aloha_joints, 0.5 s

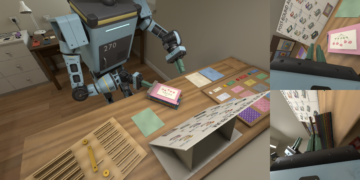R joints 31 19 -72 114 -68 -60 -11, 406 17 57, 96 27 0, 0 0 -100, 3. L joints 62 40 -45 128 -151 72 -29, 531 127 183, 76 -36 -54, -62 -13 -78, 10. Torso joints 456. Base. Camera 803 -449 600, -55 47 -69, 67 74 -3
[1.077, 0.693, -0.777, 2.233, -2.632, 1.255, -0.506, 0.10, 0.547, 0.332, -1.253, 1.996, -1.183, -1.041, -0.188, 0.03, 0.456, 0.000, 0.000, 0.000]

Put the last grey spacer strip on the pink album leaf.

[1.077, 0.693, -0.777, 2.232, -2.631, 1.255, -0.506, 0.10, 0.548, 0.332, -1.253, 1.999, -1.180, -1.041, -0.193, 0.16, 0.456, 0.000, 0.000, 0.000]
